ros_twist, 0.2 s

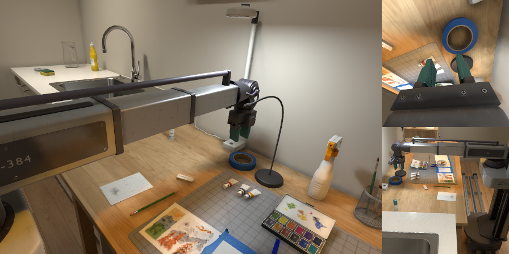R 815 7 142, 0 0 -100, 98 -17 0, 44. Camera 136 -388 502, 66 64 -40, 71 -70 5

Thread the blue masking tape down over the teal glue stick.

twist: {linear: {x: 0.001, y: 0.000, z: -0.102}, angular: {x: 0.00, y: 0.00, z: 0.00}}
gripper: {position: 0.044}
